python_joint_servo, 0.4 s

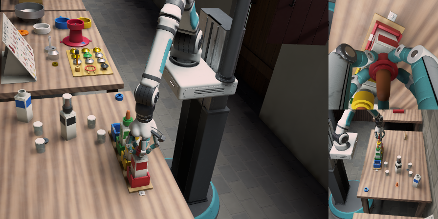R joints -50 32 112 0 36 80, 372 378 181, 0 0 -100, 87 -49 0, 38, tips 0 -26 145, 25 -9 146, 16 22 145, -16 23 146, -25 -8 146. Torso joints 771. Base. Camera 737 1358 1093, -34 -75 -56, -94 34 11
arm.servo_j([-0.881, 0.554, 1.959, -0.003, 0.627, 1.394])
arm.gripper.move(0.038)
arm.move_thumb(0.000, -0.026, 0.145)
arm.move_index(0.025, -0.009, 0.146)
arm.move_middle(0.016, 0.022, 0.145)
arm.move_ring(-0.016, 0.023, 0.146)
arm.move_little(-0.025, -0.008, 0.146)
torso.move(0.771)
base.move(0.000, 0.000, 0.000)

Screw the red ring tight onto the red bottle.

arm.servo_j([-0.881, 0.557, 1.958, 0.002, 0.625, 2.248])
arm.gripper.move(0.023)
arm.move_thumb(0.000, -0.013, 0.139)
arm.move_index(0.005, -0.002, 0.136)
arm.move_middle(0.004, 0.007, 0.136)
arm.move_ring(-0.004, 0.006, 0.136)
arm.move_little(-0.007, -0.002, 0.136)
